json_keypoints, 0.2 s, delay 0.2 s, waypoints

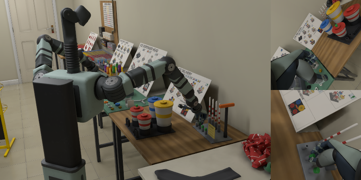R 550 -504 46, 1 0 -100, 94 -35 1, 8, tips 13 29 105, 20 50 105, 5 50 105, -8 34 52. L 534 140 228, 3 1 -100, -64 77 -1, 54, tips 13 -6 104, 18 -72 106, 3 -73 105, -10 -73 102. Base. Camera -1095 -905 813, 85 42 -31, 43 -90 -5
{"right": {"points": [548.3, -503.5, 166.1, 536.6, -498.9, 45.9, 563.3, -508.8, 46.3], "thumb": [13.1, 29.0, 104.7], "index": [20.1, 50.1, 104.8], "middle": [5.4, 50.0, 105.4], "ring": [-8.3, 34.0, 52.3]}, "left": {"points": [530.5, 139.0, 348.2, 509.8, 168.5, 227.9, 557.2, 111.7, 228.6], "thumb": [13.0, -6.0, 104.3], "index": [17.6, -72.3, 105.6], "middle": [3.1, -72.7, 105.4], "ring": [-10.5, -72.8, 102.3]}, "base": [0.0, 0.0, 0.000]}

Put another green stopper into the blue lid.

{"right": {"points": [548.9, -503.3, 196.2, 540.3, -500.2, 76.1, 559.1, -507.2, 76.3], "thumb": [13.6, 35.0, 102.8], "index": [19.8, 48.4, 104.2], "middle": [5.0, 47.8, 105.1], "ring": [-8.3, 34.0, 50.7]}, "left": {"points": [530.7, 138.7, 348.2, 510.0, 168.2, 227.9, 557.4, 111.5, 228.5], "thumb": [13.1, -5.9, 104.3], "index": [17.7, -72.6, 105.6], "middle": [3.1, -72.9, 105.3], "ring": [-10.4, -72.2, 102.3]}, "base": [0.0, -0.1, 0.001]}
